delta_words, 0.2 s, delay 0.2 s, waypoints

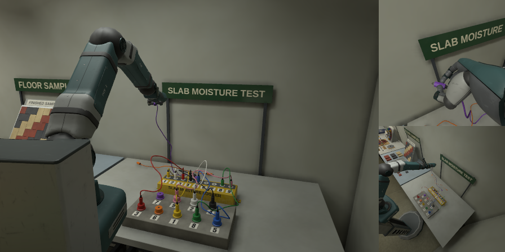R -182 212 1261, -44 61 66, 83 -1 56, 2, tips 18 34 108, 18 56 109, 7 45 63. Base. Camera 597, 0 25 97, 100 0 0

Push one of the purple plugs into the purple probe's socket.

R right 22 up 109 near 13 ccw 1 close 2t503526481i506475479m500499500 B500500500
